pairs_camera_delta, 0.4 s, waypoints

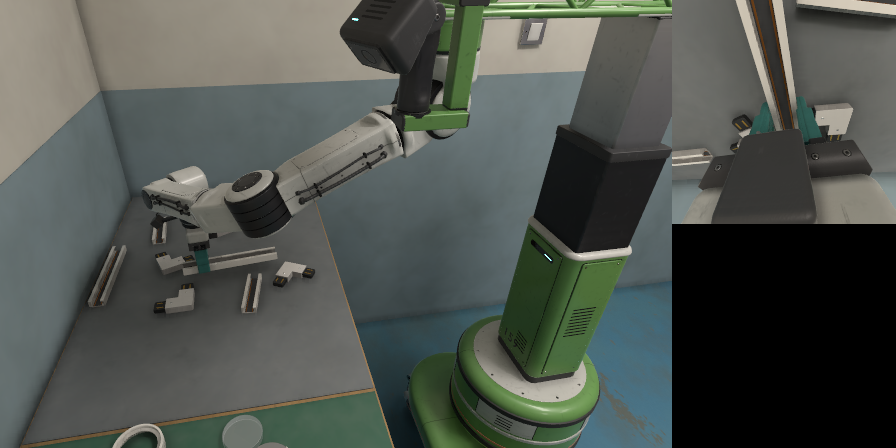R -342 101 1106, -1 85 52, 31 50 -81, 35. Base. Camera 718, 0 -85 -52

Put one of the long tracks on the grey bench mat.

position x=+8 y=-19 z=+31 rotation rx=+0.4 ry=+1.7 rz=+1.1 grip=-35 | base forward=+0 left=+0 turn_left=+0.0
